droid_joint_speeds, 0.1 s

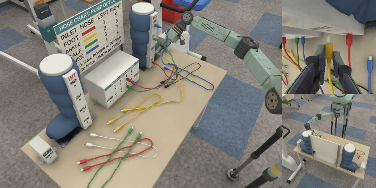R joints 55 88 -79 60 117 -77 9, 894 -137 151, 30 58 -75, 0 -79 -61, 13. Torso joints 617. Base. Camera 411 758 913, 37 -54 -76, -81 -59 2

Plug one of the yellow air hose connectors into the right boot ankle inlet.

[-0.18, 0.01, 0.03, -0.29, -0.01, -0.06, -0.10, 0.95, 0.000, 0.000, 0.000, 0.00]
